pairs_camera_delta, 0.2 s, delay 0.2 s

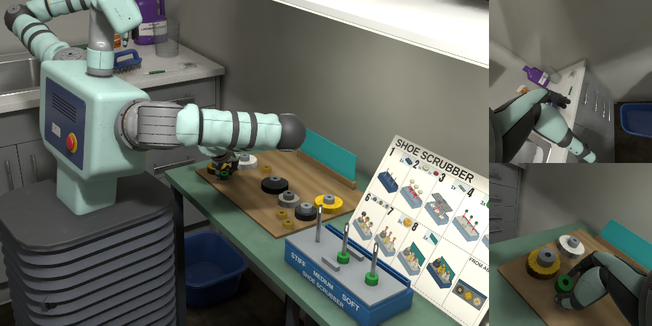R -60 35 1793, -21 75 62, 75 -28 60, 20, tips 12 16 104, 13 62 106, 6 36 62. L -381 -410 1955, -2 89 45, -19 44 -88, 81, tips 13 10 103, 18 -89 104, 3 -90 105. Base. Camera 862, 2 -89 -45

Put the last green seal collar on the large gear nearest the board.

R: position x=+0 y=+0 z=+0 grip=-8 thumb thumb_x=+0 thumb_y=+5 thumb_z=+0 index index_x=+0 index_y=-8 index_z=+0 middle middle_x=+0 middle_y=+0 middle_z=-1 | L: position x=+0 y=+0 z=+1
